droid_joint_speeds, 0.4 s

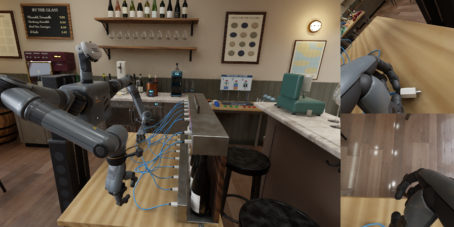R joints 60 117 -85 104 -74 63 -60, 425 -462 178, 34 49 -80, -41 -69 -60, 12, tips 17 26 108, 26 66 109, 6 44 75, -13 40 66. L joints 47 100 -104 117 -39 34 54, 285 276 14, 4 -1 -100, 18 98 -1, 0, tips 17 -35 107, 25 -55 108, 6 -44 74, -13 -40 65. Torso joints 665. Base. Camera 601 -997 636, -7 96 -28, 100 8 2

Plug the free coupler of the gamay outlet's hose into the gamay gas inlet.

[0.00, 0.00, 0.00, 0.00, 0.00, 0.00, 0.00, 0.88, 0.000, 0.000, 0.000, 0.000, 0.000, 0.000, 0.000, 0.000, 0.000, 0.000, 0.000, 0.000, 0.00, 0.00, 0.00, 0.00, 0.00, 0.00, 0.00, 0.96, 0.000, 0.003, 0.002, 0.001, -0.005, 0.002, 0.000, 0.000, 0.002, 0.000, 0.000, 0.000, 0.000, 0.000, 0.000, 0.000]
